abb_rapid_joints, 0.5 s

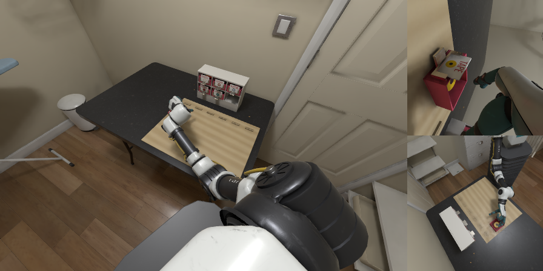R joints 26 6 79 -27 -45 -33, 630 -388 831, 30 -78 -55, 93 37 -1, 96, tips 15 -10 124, 24 101 126, 6 103 125, -10 40 66, -21 39 59. Torso joints 295. Base. Head -40 49. Camera 87 -53 1387, 44 -42 -79, -64 -77 5
MoveAbsJ [26.3,6.5,79.5,-26.6,-45.4,-32.6], vmax, fine, tool0;
g_MoveTo 96.0;
Set_thumb [14.8,-9.7,123.8];
Set_index [23.5,101.2,125.8];
Set_middle [6.4,103.1,125.4];
Set_ring [-9.7,40.4,66.0];
Set_little [-21.4,38.8,59.4];
Set_torso [295.2];
Set_base [0.0,0.0,0.0];
Set_head [-40.0,49.0];

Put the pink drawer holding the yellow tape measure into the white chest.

MoveAbsJ [30.0,0.0,73.7,-35.4,-44.4,-28.5], vmax, fine, tool0;
g_MoveTo 95.5;
Set_thumb [14.8,-9.2,124.4];
Set_index [23.6,103.2,125.7];
Set_middle [5.6,103.3,125.3];
Set_ring [-9.7,40.4,66.2];
Set_little [-21.2,38.8,59.4];
